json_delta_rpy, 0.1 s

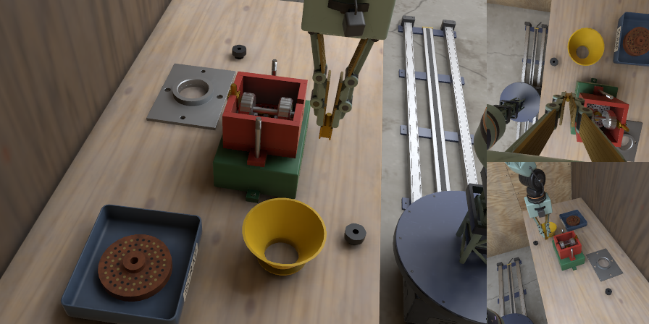R 524 346 1014, 0 1 -100, 100 -1 0, 10. Camera 543 1009 1555, 13 -69 -72, -98 -19 1

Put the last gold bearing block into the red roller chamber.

{"arm": {"position": {"x": 12.6, "y": -16.5, "z": 11.6}, "grip": 0.00}}
